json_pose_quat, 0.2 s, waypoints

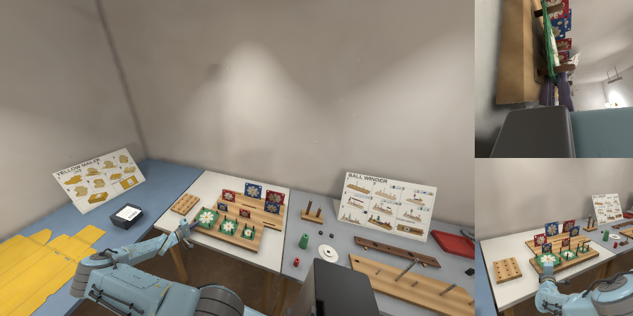R 391 -387 41, -51 -86 -1, 0 -1 100, 6. Base. Camera -29 99 818, 30 -82 -50, -94 -34 0
{"arm": {"position": [0.391, -0.387, 0.041], "rotation": [0.680, 0.685, -0.186, -0.185], "gripper": 0.006}, "base": [0.000, 0.000, 0.000]}

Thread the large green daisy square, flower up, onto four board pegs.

{"arm": {"gripper": 0.030}}
